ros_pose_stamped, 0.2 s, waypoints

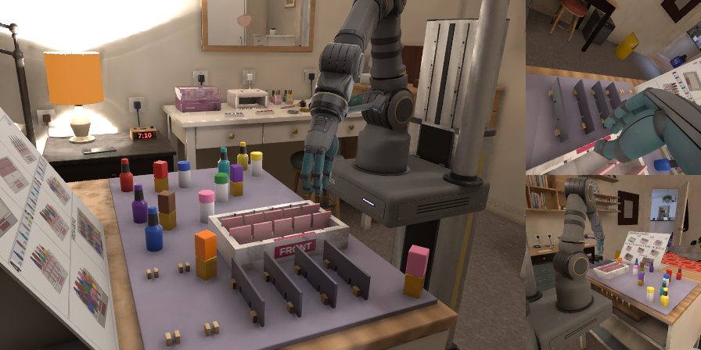R 417 284 144, -4 1 -100, 81 58 -3, 20, tips 13 23 105, 17 55 106, 4 56 105. Base. Camera 767 843 377, -38 -87 -32, -92 39 2
pose: {position: {x: 0.4174, y: 0.2838, z: 0.1435}, orientation: {x: -0.456, y: -0.890, z: 0.006, w: 0.018}}
gripper: {position: 0.0198}
thumb: {thumb_x: 0.0131, thumb_y: 0.0231, thumb_z: 0.1046}
index: {index_x: 0.0175, index_y: 0.0554, index_z: 0.1058}
middle: {middle_x: 0.0038, middle_y: 0.0556, middle_z: 0.1048}
base: {forward: 0.0000, left: 0.0000, turn_left: 0.000}

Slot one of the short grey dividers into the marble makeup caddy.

pose: {position: {x: 0.4148, y: 0.3155, z: 0.1451}, orientation: {x: -0.547, y: -0.837, z: 0.002, w: 0.009}}
gripper: {position: 0.0199}
thumb: {thumb_x: 0.0132, thumb_y: 0.0229, thumb_z: 0.1047}
index: {index_x: 0.0174, index_y: 0.0553, index_z: 0.1058}
middle: {middle_x: 0.0038, middle_y: 0.0550, middle_z: 0.1048}
base: {forward: 0.0000, left: -0.0002, turn_left: 0.000}
